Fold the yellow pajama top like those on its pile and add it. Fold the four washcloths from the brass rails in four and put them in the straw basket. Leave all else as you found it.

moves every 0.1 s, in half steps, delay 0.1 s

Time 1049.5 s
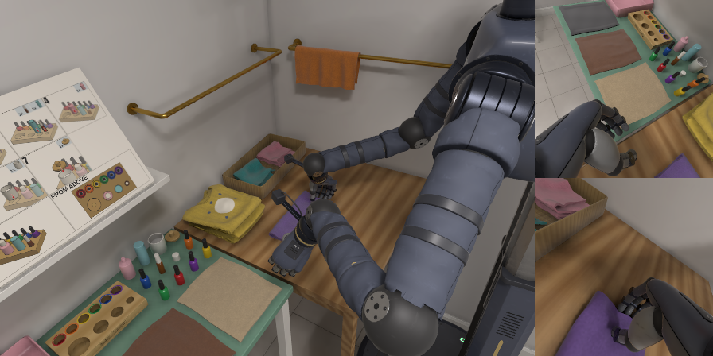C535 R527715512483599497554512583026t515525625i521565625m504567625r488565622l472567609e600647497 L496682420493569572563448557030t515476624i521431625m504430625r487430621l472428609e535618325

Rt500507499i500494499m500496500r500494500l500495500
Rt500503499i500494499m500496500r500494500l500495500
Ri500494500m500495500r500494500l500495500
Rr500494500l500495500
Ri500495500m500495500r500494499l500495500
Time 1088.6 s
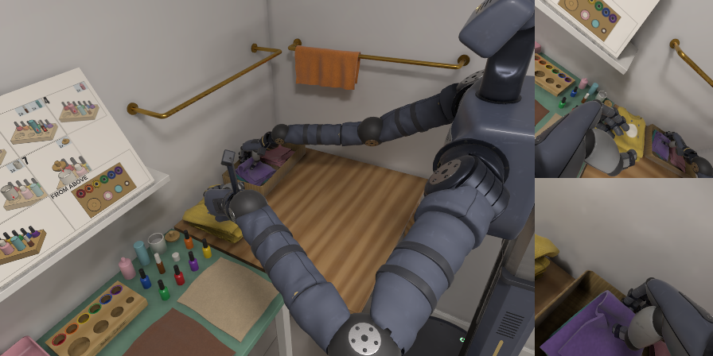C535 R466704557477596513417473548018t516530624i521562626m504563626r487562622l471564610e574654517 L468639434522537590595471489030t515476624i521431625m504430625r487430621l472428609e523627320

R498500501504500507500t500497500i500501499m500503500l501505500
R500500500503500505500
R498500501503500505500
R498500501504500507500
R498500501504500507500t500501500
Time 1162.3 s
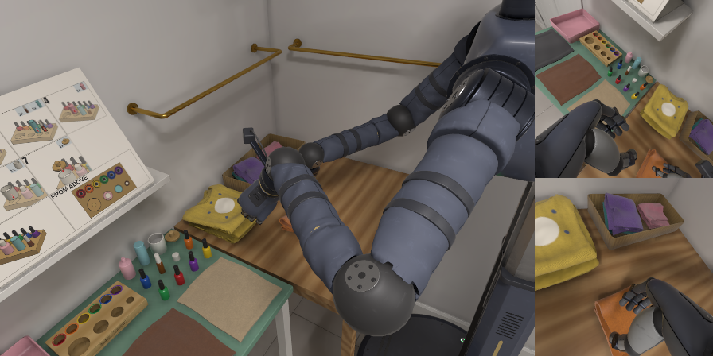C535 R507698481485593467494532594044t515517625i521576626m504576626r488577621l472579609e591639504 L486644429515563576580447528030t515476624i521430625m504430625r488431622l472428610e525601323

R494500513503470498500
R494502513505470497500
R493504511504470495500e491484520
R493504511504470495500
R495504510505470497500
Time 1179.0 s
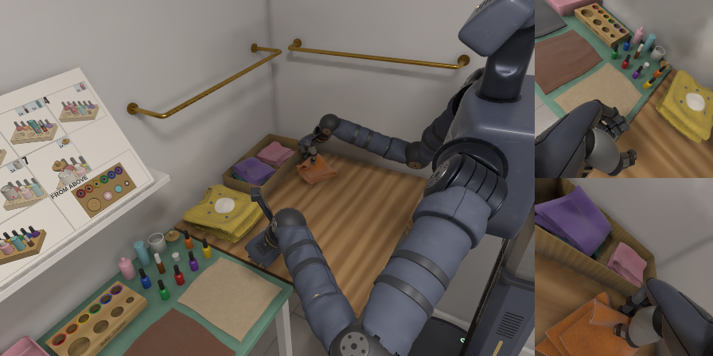C535 R526707563508599509429499571005t513530625i522549625m504552627r488547622l472549610e613680517 L486681429515563576580447528030t515476624i521430625m504430625r488431622l472428610e524638323

R501498513
R500500504
R500500500500498500500
hold
hold
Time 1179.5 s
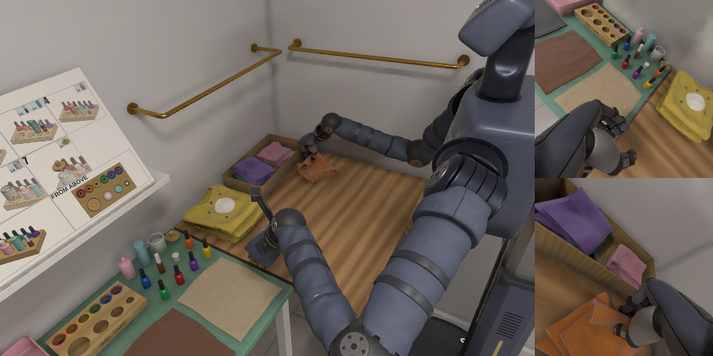C535 R527706565507599511426498567005t513530625i522549625m504552627r488547622l472549610e615680519 L486681429515563576580447528030t515476624i521430625m504430625r488431622l472428610e524638323

hold
R499494503501500502500
R498490504
R494484506503498501500
R493478507504498502500
R492476510504498502500
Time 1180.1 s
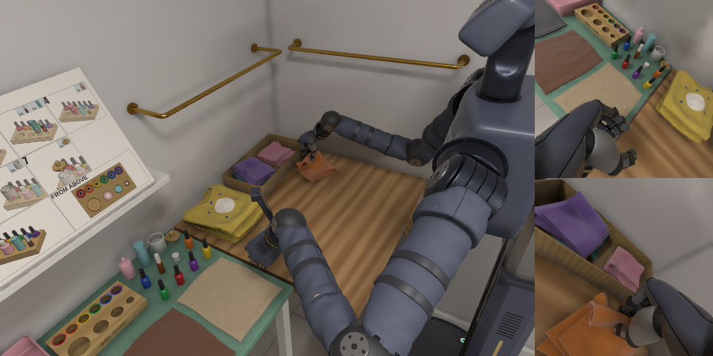C535 R526704566506599512425496566005t513531625i522549625m504552627r488547622l472549610e615679520 L486681429515563576580447528030t515476624i521430625m504430625r488431622l472428610e524638323

R490474511504496502500
R487472513504494502500
R487474513505494504500
R485478514503494505500
R484480515502492503500
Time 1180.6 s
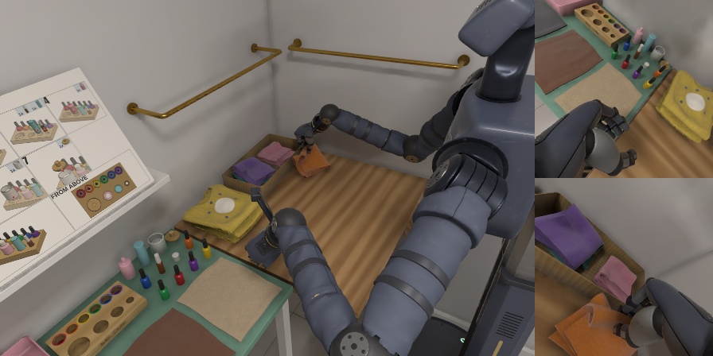C535 R522697569503599516423492563005t513531625i522549625m504552627r488547622l472549610e613677522 L486681429515563576580447528030t515476624i521430625m504430625r488431622l472428610e524638323

R481486519502492503500
R480490520500490504500
R477492519500490504500
R477494519500490504500
R477498519500492504500
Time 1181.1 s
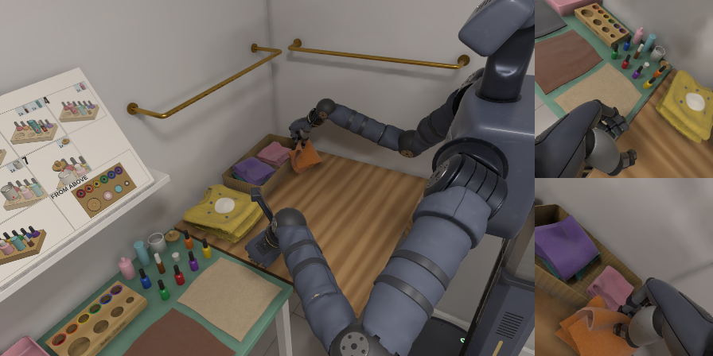C535 R517694574499599517419489557005t514531625i522549625m504552627r488547622l472549610e610674526 L486681429515563576580447528030t515476624i521430625m504430625r488431622l472428610e524638323

R477498519500492504500
R476498518500492504500
R476500518500494504500
R474500519500494504500
R474500519499494506500
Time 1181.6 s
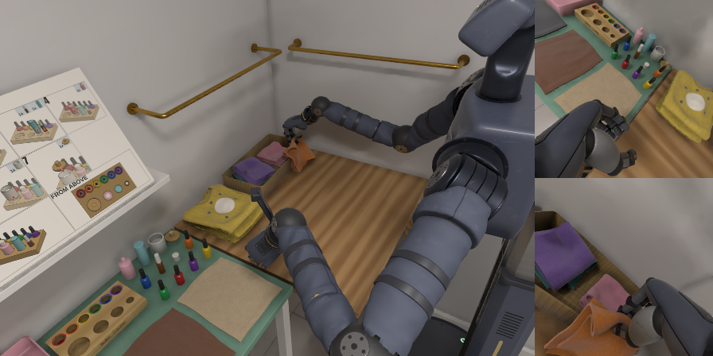C535 R510694579494598517415486551005t514531625i522549625m504552627r488547622l472549610e605670528 L486681429515563576580447528030t515476624i521430625m504430625r488431622l472428610e524638323

R474500519499494506500
R476500518499494503500
R476502518500496504500
R476502518
R476504518500500504500
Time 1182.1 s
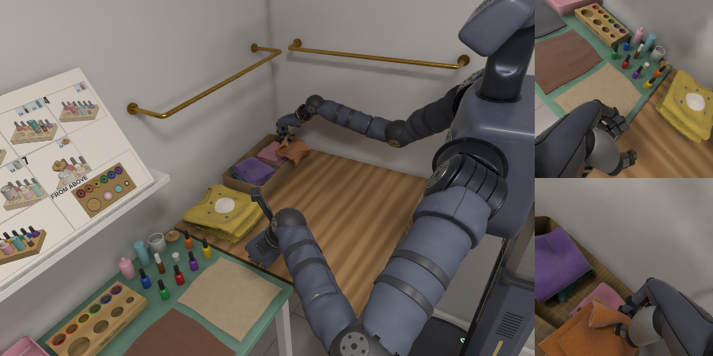C535 R504694584490598516413483547005t514531625i522550625m504552627r488547622l472549610e600665530 L486681429515563576580447528030t515476624i521430625m504430625r488431622l472428610e524638323

R475504516502500506500
R478506514
R482506513502500503500
R484504512502500503500
R488504507
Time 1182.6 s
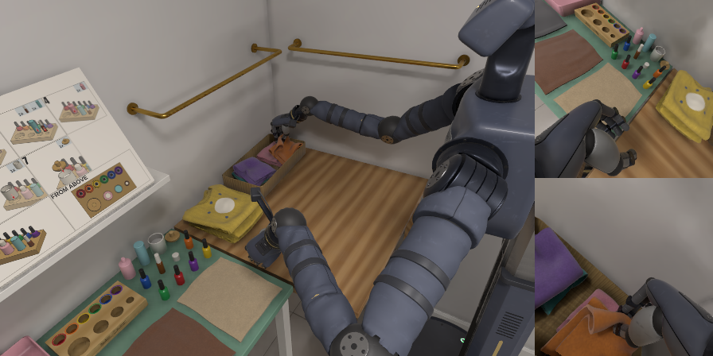C535 R497696588486598516414480547005t514531625i522550625m504552627r488547622l472549610e594661530 L486681429515563576580447528030t515476624i521430625m504430625r488431622l472428610e524638323

R493500504
R499500503501500502500
hold
hold
R500498500
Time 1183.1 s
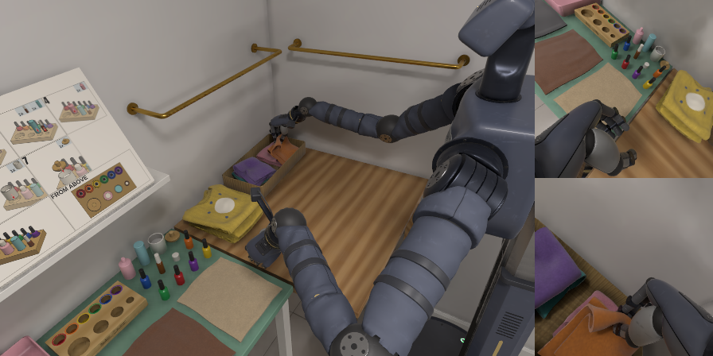C535 R496696589485597517414479546005t514531625i522550625m504552627r488547622l472549610e592660530 L486681429515563576580447528030t515476624i521430625m504430625r488431622l472428610e524638323

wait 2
R497500502
R493502504499500503500
R490504506500498504500
R490506506500498504500
R488504507500500504500
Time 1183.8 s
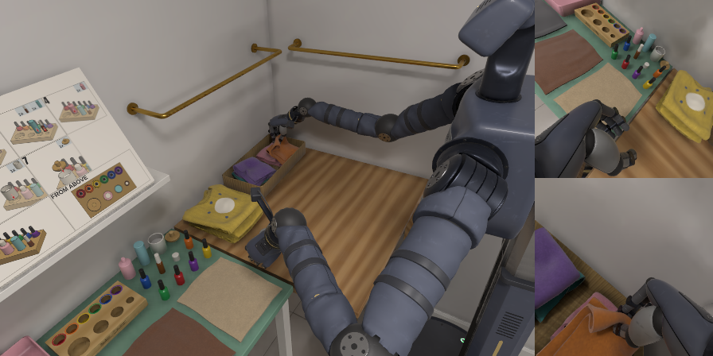C535 R494697590483597517414477546005t514531625i522550625m504552627r488547622l472549610e591659530 L486681429515563576580447528030t515476624i521430625m504430625r488431622l472428610e524638323

R486506509502500506500
R486508509502500506500
R486510509503502505500
R485510507503502505500
R487512506
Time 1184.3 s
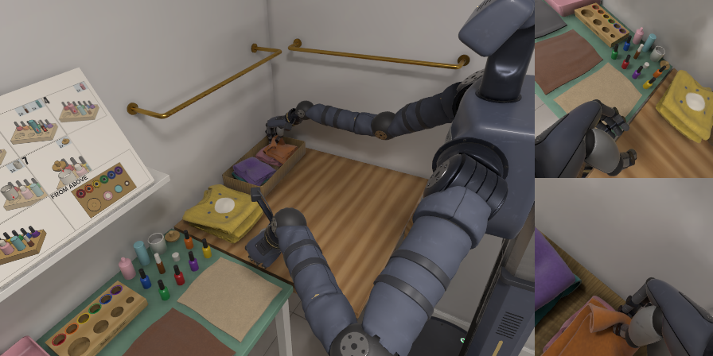C535 R490699592479596518416472546005t514531625i522550625m504552627r488547622l472549610e588657530 L486681429515563576580447528030t515476624i521430625m504430625r488431622l472428610e524638323

R490512506500502504500
R493512507502502506500
R494514506
R495512503499500503500
R497510502499500503500
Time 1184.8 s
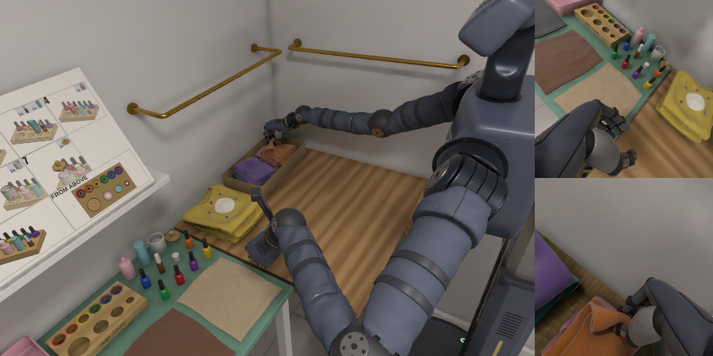C535 R488702594476595519417469547005t514531625i522550626m504552627r488547622l472549610e585654529 L486681429515563576580447528030t515476624i521430625m504430625r488431622l472428610e524638323

R498506501
hold
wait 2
R500500500501498502500
R500500500502498503500t503522493i498491496m500494496r499504500l499504500
R501500502502500506500t502507497i499505499m500507498r499515501l499512501
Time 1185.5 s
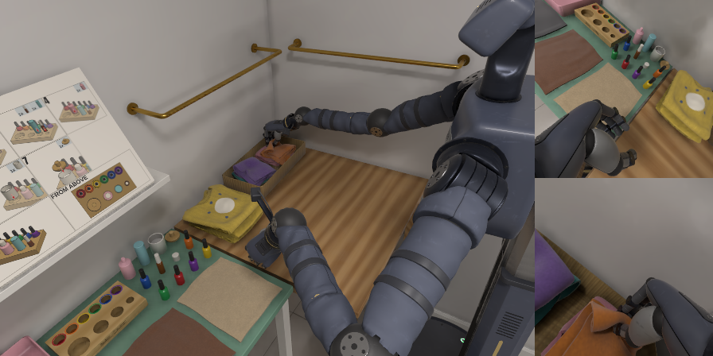C535 R487703594475595519417468546005t514531625i522550626m504552627r488547622l472549610e584653529 L486681429515563576580447528030t515476624i521430625m504430625r488431622l472428610e524638323

Rt501496499i500513500m500510497r500517500l500518500
R500500500502500503500t502493500i500516499m501513498
R501500497503500505500t501492500i500515499m501512499r501509499l501506499
R502500499503500505500i500507499m500506500l501505499
R503498501502500503500t500499500i500501500
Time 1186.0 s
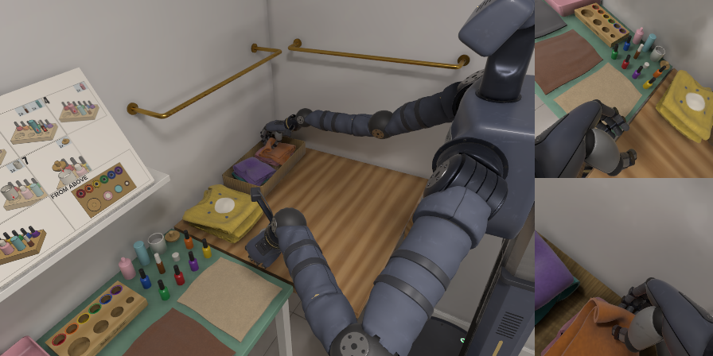C535 R487703594471593521418464545026t515526624i521567625m504567625r487566622l472567610e586656529 L486681429515563576580447528030t515476624i521430625m504430625r488431622l472428610e524638323

R500498500502500503500
R502500499502500503500t500505499i500501500m500501500r500497500l500498500
R500500500503500505500t500509499i500499500m500499500
R500500500503500505500t501511498i500497500m500498500
R498498501503500505500t501509498i500496499
